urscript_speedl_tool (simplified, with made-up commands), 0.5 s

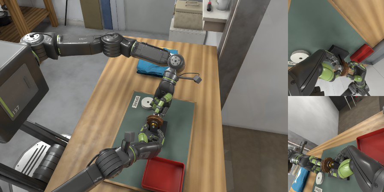R 37 649 427, 14 28 95, 92 31 -23, 18, tips 15 23 125, 15 70 125, 6 43 75, -10 41 65, -21 40 59. L 53 648 495, -50 0 -87, -1 -100 1, 15, tips 16 -33 124, 24 -63 125, 6 -62 124, -10 -43 56, -22 -42 51. Base. Camera 742, 1 74 67, 100 -1 0

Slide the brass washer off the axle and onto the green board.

right: speedl(in_tool([0.006, -0.001, 0.028, 0.02, 0.00, 0.00]), a=5)
right: rq_move(231)
right: set_thumb([0.001, 0.013, 0.000])
right: set_index([0.000, -0.011, 0.000])
right: set_middle([0.000, 0.000, 0.000])
right: set_ring([0.000, 0.000, 0.000])
right: set_little([0.000, 0.000, 0.000])
left: speedl(in_tool([0.000, 0.000, 0.000, 0.00, 0.00, 0.00]), a=5)
left: rq_move(255)
left: set_thumb([0.000, 0.000, 0.000])
left: set_index([0.000, 0.000, 0.000])
left: set_middle([0.000, 0.000, 0.000])
left: set_ring([0.000, 0.000, 0.000])
left: set_little([0.000, 0.000, 0.000])
set_base([0.000, 0.000, 0.000])
